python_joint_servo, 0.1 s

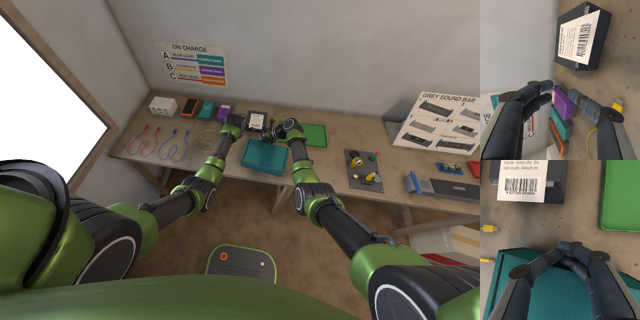R joints -9 34 52 48 -70 70, 727 -28 70, 38 14 -92, 18 -98 -8, 0, tips 0 -4 144, 12 5 146, -12 4 146. L joints -11 27 67 -4 -72 11, 789 120 131, 89 0 -46, -46 0 -89, 22, tips 0 20 145, 12 -19 147, -12 -19 147. Torso joints 683. Base. Camera 103 11 874, 51 9 -86, 17 -99 0
right.servo_j([-0.158, 0.592, 0.901, 0.844, -1.224, 1.221])
right.gripper.move(0.000)
right.move_thumb(0.000, -0.004, 0.144)
right.move_index(0.012, 0.005, 0.146)
right.move_middle(-0.012, 0.004, 0.146)
left.servo_j([-0.184, 0.477, 1.173, -0.070, -1.263, 0.190])
left.gripper.move(0.022)
left.move_thumb(0.000, 0.020, 0.145)
left.move_index(0.012, -0.019, 0.147)
left.move_middle(-0.012, -0.019, 0.147)
torso.move(0.683)
base.move(0.000, 0.000, 0.000)

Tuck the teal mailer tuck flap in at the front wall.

right.servo_j([-0.162, 0.535, 0.997, 0.833, -1.247, 1.254])
right.move_thumb(0.000, -0.004, 0.143)
